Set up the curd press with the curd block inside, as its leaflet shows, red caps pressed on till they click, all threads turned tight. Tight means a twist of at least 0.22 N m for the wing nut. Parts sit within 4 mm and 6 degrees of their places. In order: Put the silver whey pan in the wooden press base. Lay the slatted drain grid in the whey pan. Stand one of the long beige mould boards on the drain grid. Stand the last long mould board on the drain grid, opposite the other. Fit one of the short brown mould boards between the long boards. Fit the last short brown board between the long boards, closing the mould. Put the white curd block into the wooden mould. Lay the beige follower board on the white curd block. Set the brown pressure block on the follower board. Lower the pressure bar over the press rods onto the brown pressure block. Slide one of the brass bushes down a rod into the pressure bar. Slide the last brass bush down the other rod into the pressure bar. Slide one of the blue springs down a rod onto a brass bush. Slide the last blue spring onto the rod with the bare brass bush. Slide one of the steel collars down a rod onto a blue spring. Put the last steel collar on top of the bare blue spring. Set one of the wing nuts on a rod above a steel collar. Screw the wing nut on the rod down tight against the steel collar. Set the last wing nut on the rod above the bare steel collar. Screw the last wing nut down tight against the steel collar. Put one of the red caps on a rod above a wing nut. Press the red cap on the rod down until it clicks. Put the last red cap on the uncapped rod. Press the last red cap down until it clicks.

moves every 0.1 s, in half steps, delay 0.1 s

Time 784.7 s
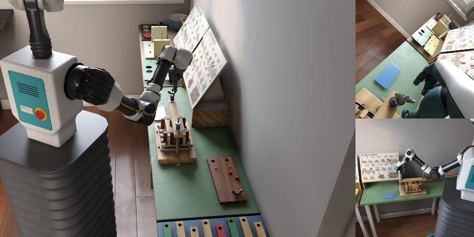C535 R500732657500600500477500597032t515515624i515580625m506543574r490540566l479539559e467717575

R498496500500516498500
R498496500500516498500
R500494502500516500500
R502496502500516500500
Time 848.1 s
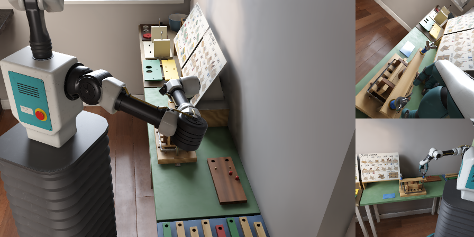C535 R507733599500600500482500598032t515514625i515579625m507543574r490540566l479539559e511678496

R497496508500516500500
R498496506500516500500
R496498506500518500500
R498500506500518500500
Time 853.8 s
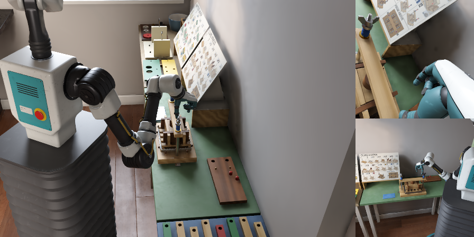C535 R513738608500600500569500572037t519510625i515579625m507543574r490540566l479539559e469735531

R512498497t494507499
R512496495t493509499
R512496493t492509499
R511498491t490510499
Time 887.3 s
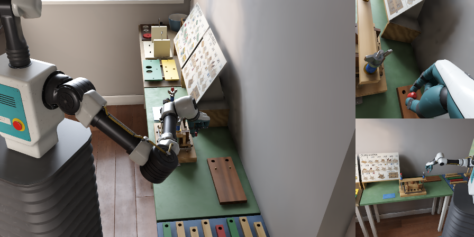C535 R522741583502600500549499587002t516535624i516560625m507544565r490542558l479541553e490700483

R446426554500460500500t500506499
R440446556500460500500
R440468558500464500500
R449492548500472500500i501494498
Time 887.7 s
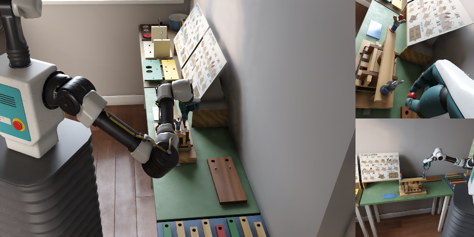C535 R512731592503600501526498596002t515534625i516559625m507544566r490542558l479541553e489706492

R464504535500482500500
R483506515500490500500
hold
hold
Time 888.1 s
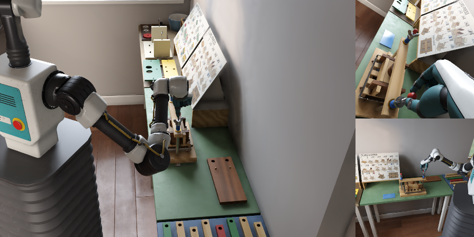C535 R506731598502600501515498599002t515534625i516559625m507544566r490542558l479541553e482717504

hold
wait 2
R496498500
hold
hold
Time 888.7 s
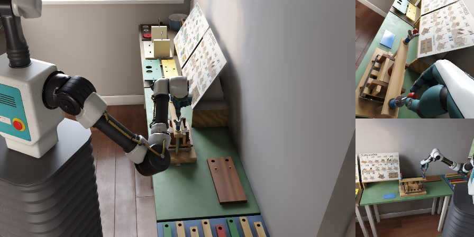C535 R506731598502600501515498599002t515534625i516559625m507544566r490542558l479541553e482717504

hold
R496498500494500500500
R496500500490500501500
R496500502488500503500
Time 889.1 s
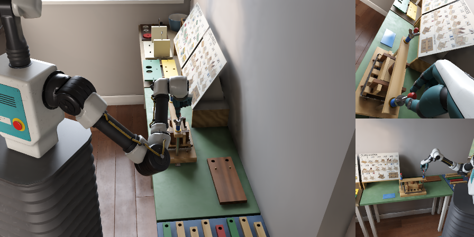C535 R506731597502600499515501599002t515534625i516559625m507544566r490542558l479541553e482717504

R496500502488500503500
R496498502488500503500
R496498500488500501500
Rt501507498
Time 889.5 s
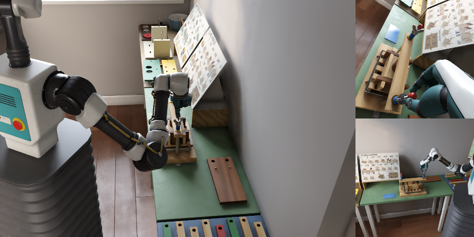C535 R506732597500600491515509599002t515534625i516559625m507544566r490542558l479541553e480720511

hold
hold
R498498500
R498502500
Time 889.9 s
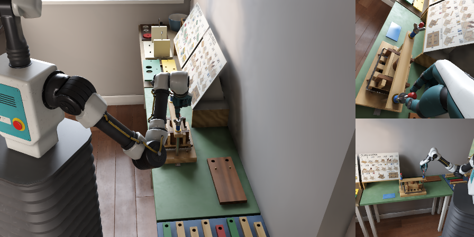C535 R506732597500599489515511598002t515535625i516559625m507544566r490542558l479541553e479720514

R498506502498500500500
R496508500
R496506500
hold
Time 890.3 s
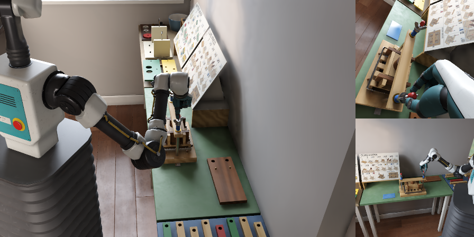C535 R506734597500599488515512598002t515535625i516559625m507544566r490542558l479541553e478721515

hold
hold
R498502502
R498504502t501505499i501496499
R496504500t500502500i500499500
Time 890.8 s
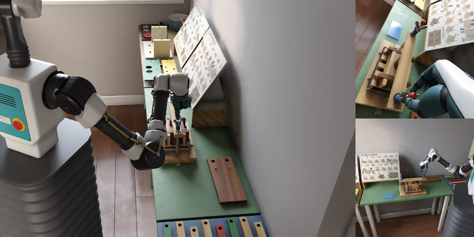C535 R506735597500599488515512598002t515534625i516559625m507544566r490542558l479541553e477722515

Rt500499500i500501500
R498498500t500497500i499503500
Rt500495500i499505500
Rt500493500i499507500m500500502r500500502l500500502
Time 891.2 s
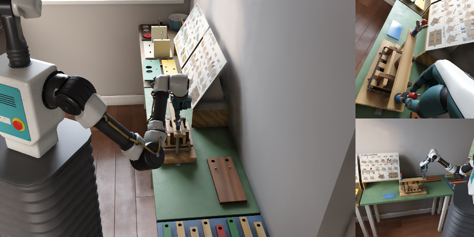C535 R506735597500599488515512598004t515533625i516561625m507544566r490542558l479541553e477722515

Rt500496499i500504500l500500503
Ri500501500m500498504r500497504l500499503
R496494500m500498504r500498504l500500503
R496482500m500499504l500500502
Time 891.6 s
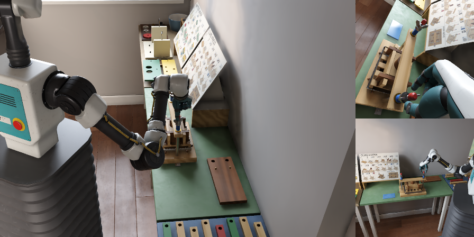C535 R506735597500599488515512598012t515528624i515566625m507544568r490541561l478540556e477722515

R498470498502500500500r500500502l500500502
R499470492506500500500m500500502r500500502
R499478484510500499500m500501502r500500502
R498488478512500499500l501500501
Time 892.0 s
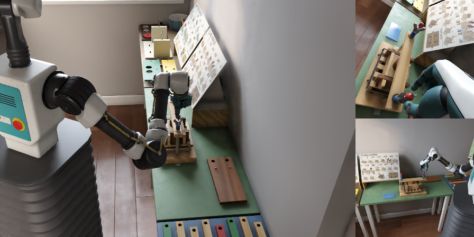C535 R506731597500599490515510598011t515528624i515566625m507542572r490540564l478540558e480719513

R496494478512500501500
R497500482512500501500m499501501l501499501
R495504486510500501500
R495510492
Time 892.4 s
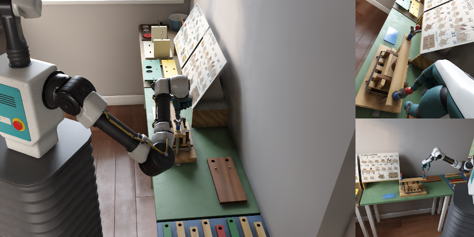C535 R506730593500600498515502599012t515528624i515566625m507543574r490540566l479540559e487711498

R496514500
R498518502
R500520502
R500520498i499503501
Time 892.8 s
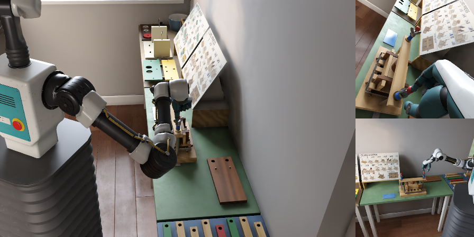C535 R506731592500600501515499599011t515528624i515563625m506544574r490540566l479539559e488708493

hold
Ri499505502
Ri499505502
Ri499506502
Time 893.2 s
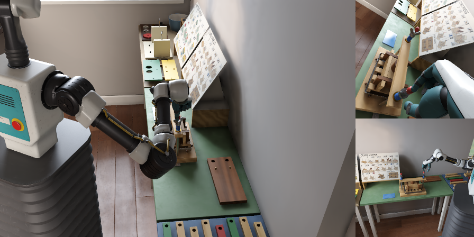C535 R506731593500600502514498599011t515528624i515563624m506544574r490540566l479539559e488707493

hold
Ri499507502
R502520500
R504520500i499508502
R506520500
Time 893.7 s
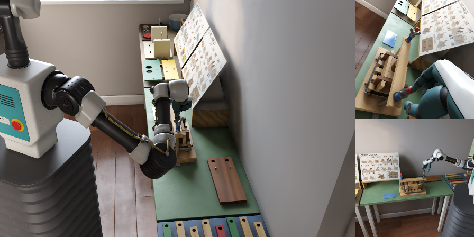C535 R506731593500600503514497599011t515528624i515563625m506544574r490540566l479539559e488707493

R508520499i499510502
hold
R506520500i498511502
hold
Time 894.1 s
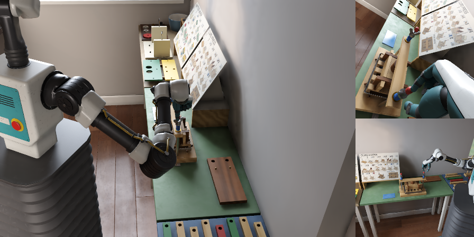C535 R506731593500600503514498599011t515528624i516563625m506544574r490540566l479539559e488707493

Ri497512502
Ri497513502
hold
Ri497514502
R504518500
R502502498i497515502
R498482498494498500500t500494500i497522501
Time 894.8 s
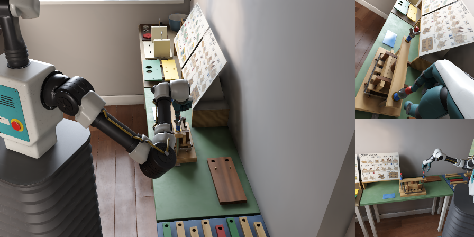C535 R506731593500600502514498599011t515528624i516563625m506544574r490540566l479539559e488708493

R488462499496488498500t500482500i498535498
R474448500498478498500t500478501i501521498
R462448497500468500500t500482500i502506499
R456454495500462500500t500491500i502495501
